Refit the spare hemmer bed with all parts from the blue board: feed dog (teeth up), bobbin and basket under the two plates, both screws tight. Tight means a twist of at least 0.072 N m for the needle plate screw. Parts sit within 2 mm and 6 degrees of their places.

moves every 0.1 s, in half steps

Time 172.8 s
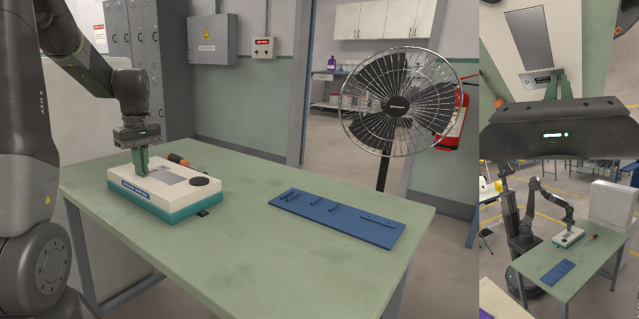C519 R434572441500600500429500429007e420459367

R500498497500604500500
R500500497500604500500
R500500497500606500500
R499500498500606500500
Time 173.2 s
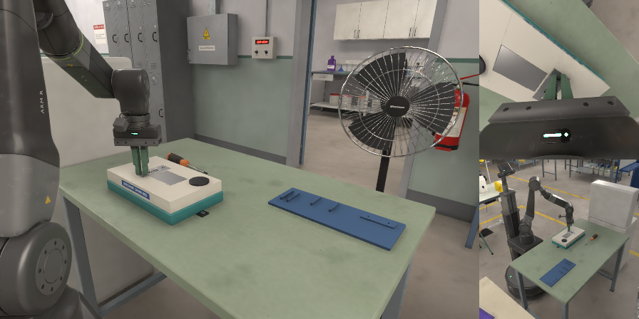C519 R434572441500600500401500511007e420459367

R499498498500604500500
R499498498500604500500
R499498498500606500500
R499498498500606500500
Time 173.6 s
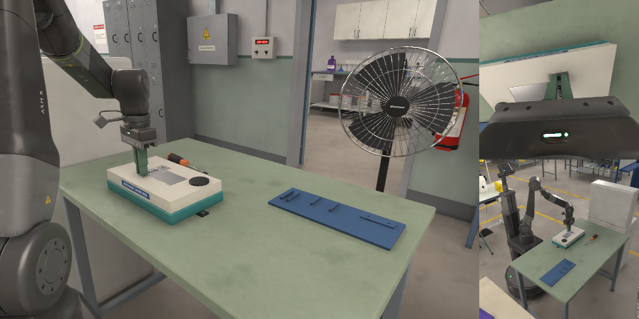C519 R434572441500600500431500572007e420459367

R499498498500604500500
R499498498501604502500
R499498498501604502500
R497498500500606500500
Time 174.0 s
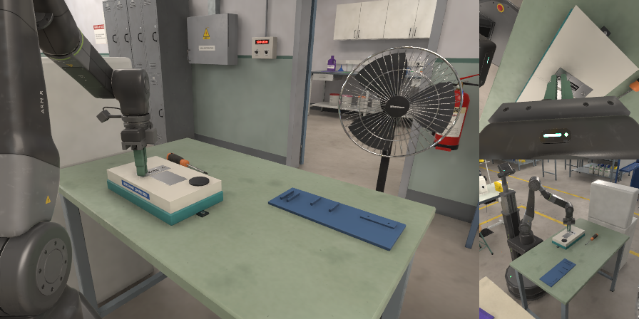C519 R434572441500600500512500599007e420459367

R497498500500606500500
R499500498501606502500
R500500500501606502515
R502500499500606500500
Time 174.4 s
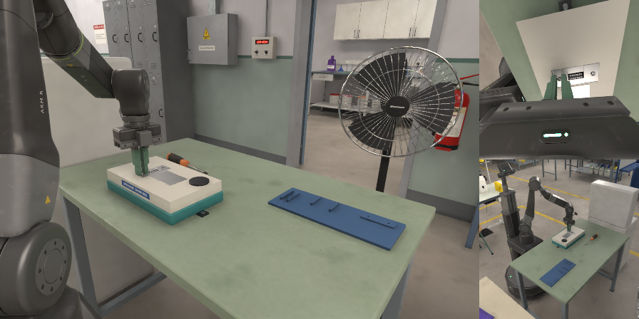C519 R434572441500600500579500561008e420459367

R500500497500598500500
R500500497500560500500
R500498500500522500500
hold
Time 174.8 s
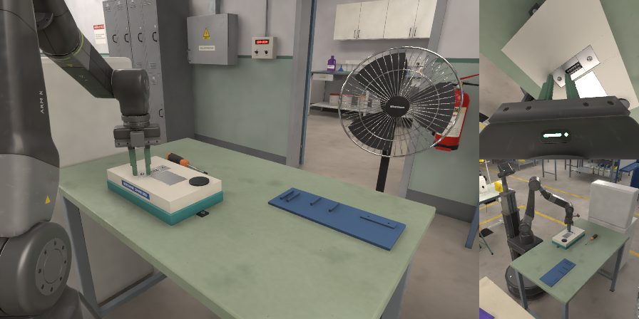C519 R433572441500600500596500528022e420459367

hold
R500500497
hold
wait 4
R502480499
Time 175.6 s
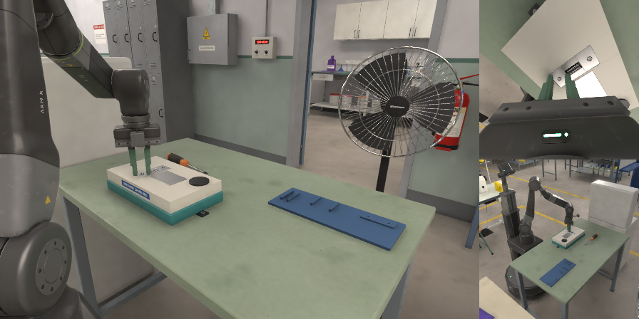C519 R434572441500600500596500528022e420459367

R502462499
R500450497
R500448497
R500452500
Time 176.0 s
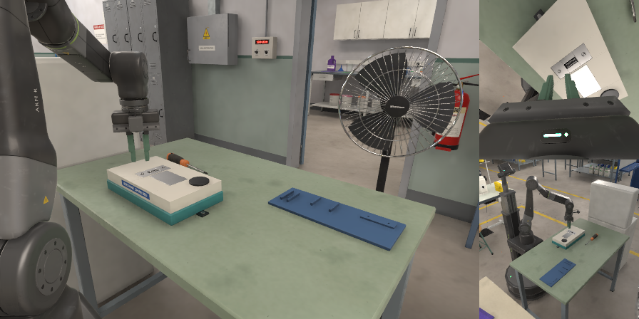C519 R434562441500600500596500528022e420457362

R500462500
R500478500
R500492497
hold
hold
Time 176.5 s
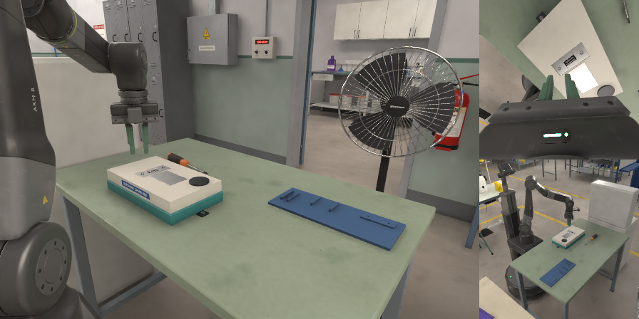C519 R434557441500600500596500528022e420457359

B500503497
B498513490
B496527479
B495541468
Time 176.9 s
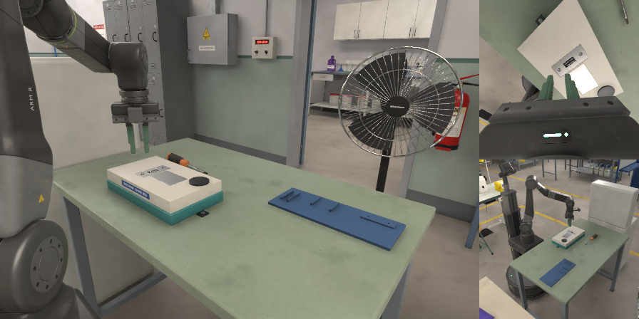C519 R434557442499600500597501526022e417457362

B495551460
B494558456
B494560454
B494558454
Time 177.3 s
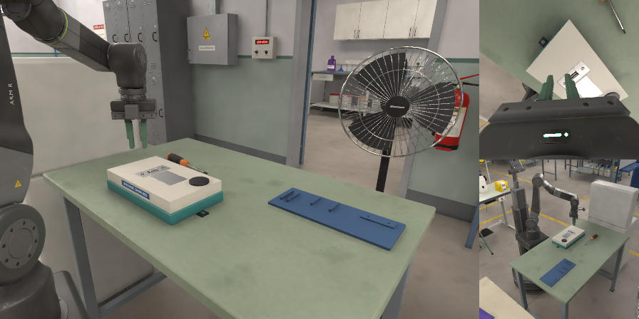C519 R429557455500600500599500512022e403457376

B495552458
B495544465
B496533474
B498519485
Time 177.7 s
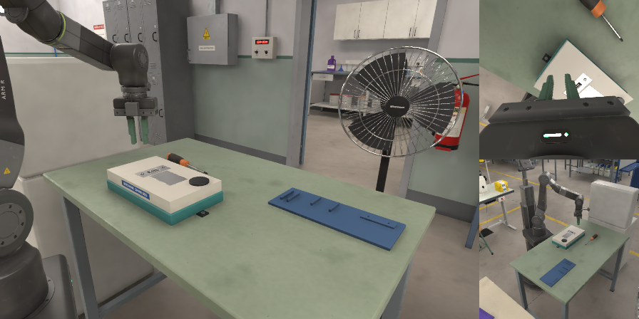C519 R427557464500600500600500501022e392457389

hold
hold
hold
hold
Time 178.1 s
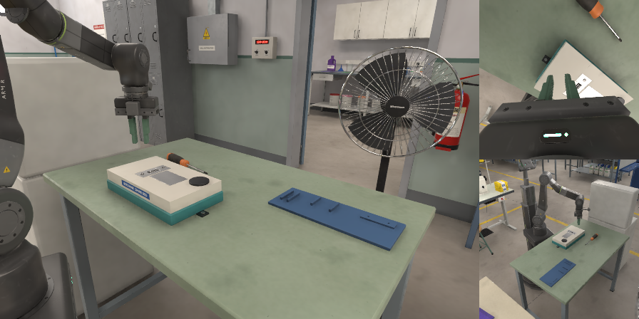C519 R427557465500600500600500500022e392457390

hold
hold
hold
hold
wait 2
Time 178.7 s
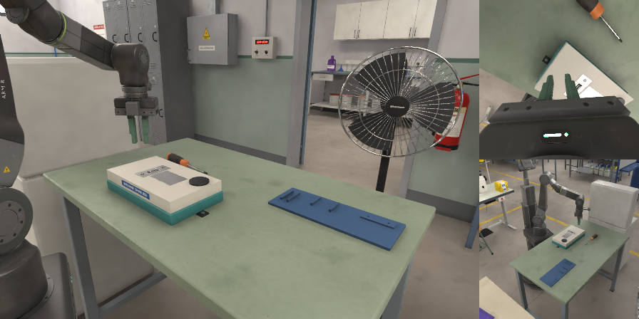C519 R427557465500600500600500500022e392457390

R503484507501492498500
R507470515502484497500
R507476517501476496500
R507492517496468495533
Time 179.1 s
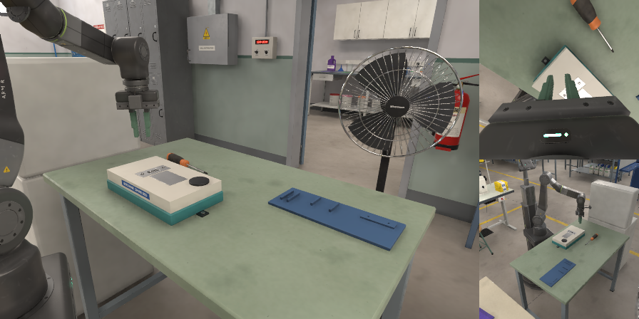C519 R428553468502600501599498511022e392457390

R507502517494464495500
R505504513494462495500
R505504511492464497500
R506502509492464497500
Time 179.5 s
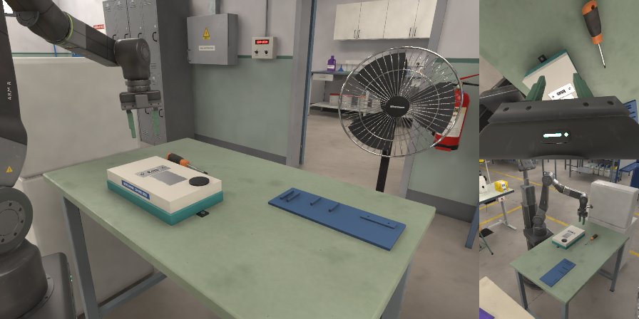C519 R429554472506600496591497541055e392458395

R506502509491464496500
R504502508491464496500
R504504508491464499500
R506504509491464499500
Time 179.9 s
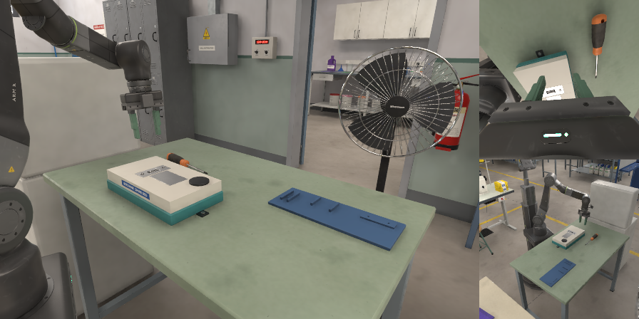C519 R431555474510599491576499565055e393460400

R506504509490464497500
R504504508490464497500
R506504509490466500500
R506502509490466500500
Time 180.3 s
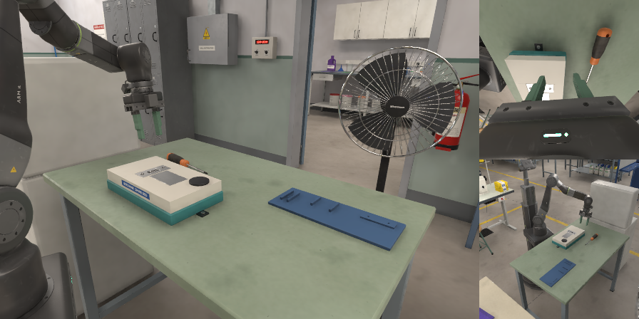C519 R432555476514598486556504583055e393461405

R504504508488464499500
R504504508488464499500
R506504509487466501500
R505504506487466501500
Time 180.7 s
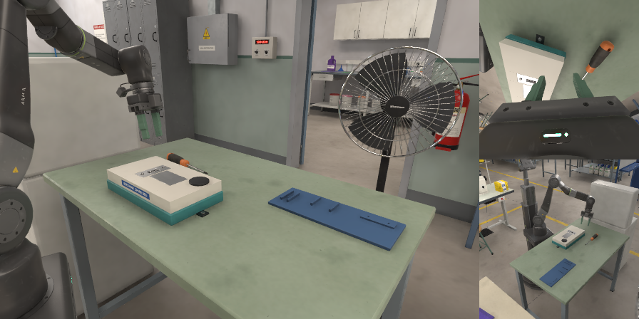C519 R433557479518596481531513594055e393463410

R505504506487466501500
R504502508487466501500
R506504509487466501500
R506504509486466502500
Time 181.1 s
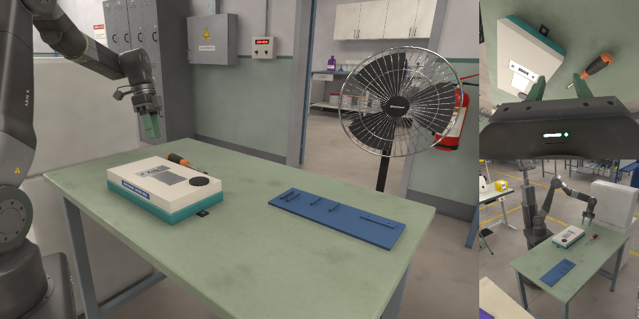C519 R434558481523595477506522597055e393465414

R504504508486466502500
R504506508486466502500
R504504508485466504500
R506504509483466503500
